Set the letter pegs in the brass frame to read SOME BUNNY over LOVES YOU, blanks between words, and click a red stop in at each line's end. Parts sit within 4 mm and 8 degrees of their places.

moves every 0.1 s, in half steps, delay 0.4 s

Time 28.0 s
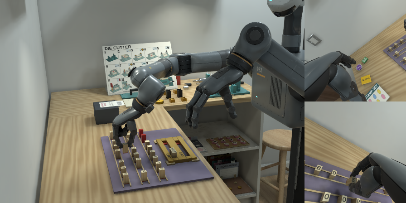C518 R474638552500600498400500507004t516531623i525559625m506544567r487541560e526587636 L536586473500600500596500528096t517513622i529394623m506393625r482393621e630591458

R591502531
R579502527500500496500
R564502521
R545502514
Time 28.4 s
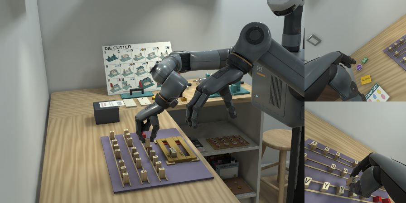C518 R494637559500600499400500506004t516531623i525559625m506544567r487541559e527586647 L536586473500600500596500528096t517513622i529394623m506393625r482393621e630591458

R529502510502498497500e502506504
R516502504e502510501
Re501506498
hold
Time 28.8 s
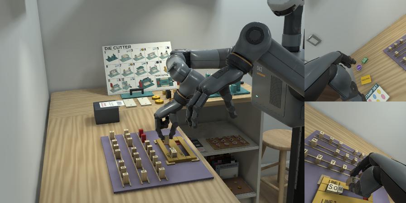C518 R510638564502600498400502506004t516531623i525559625m506544567r487541559e528586653 L536586473500600500596500528096t517513622i529394623m506393625r482393621e630591458

hold
R499518502499502502500
R499536502500504504500
R500540500 L500500500
